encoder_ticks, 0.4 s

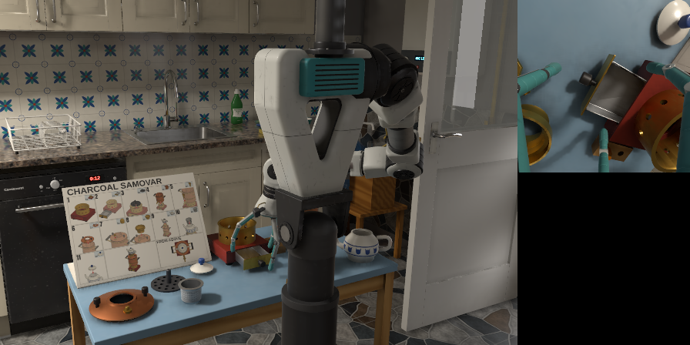R joints 29 46 -49 97 -131 72 -140, 490 -184 51, 20 11 -97, 98 -5 20, 145, tips 0 -78 200, 68 39 200, -69 39 200. Torso joints 480. Base. Camera -771 621 698, 82 -52 -25, -54 -84 1
2373,2567,1496,3151,553,2871,454,145,0,-78,200,68,39,200,-69,39,200,480,0,0,2048

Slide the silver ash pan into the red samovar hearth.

2273,2654,1542,3220,531,2625,456,145,0,-78,200,68,39,200,-69,39,200,480,0,0,2048
